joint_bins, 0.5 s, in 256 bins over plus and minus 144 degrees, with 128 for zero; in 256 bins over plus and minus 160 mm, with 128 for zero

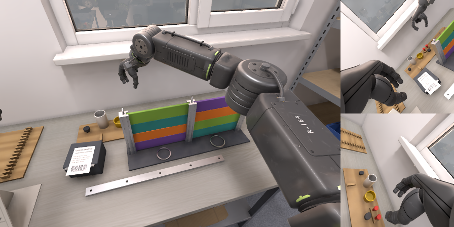R joints 95 16 -86 59 84 -57 10, 688 -14 282, 7 2 -100, 81 58 7, 40, tips 12 13 104, 20 66 105, 5 65 105, -9 34 56, -18 33 50. L joints 153 70 -125 124 95 -72 43, 444 262 382, 0 0 -100, -99 15 0, 17, tips 13 -24 105, 20 -54 106, 6 -54 106, -8 -34 55, -18 -33 50. Torso joints 676. Base. Head -15 41. Camera 135 -20 604, 72 -19 -66, -26 -97 0

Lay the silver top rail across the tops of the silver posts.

130 142 125 154 120 126 147 126 128 128 128 128 128 128 128 128 128 128 128 128 128 128 128 119 127 127 135 116 133 140 126 128 137 128 128 119 128 128 118 128 128 128 128 128 128 128 128 128 128 128 128 128
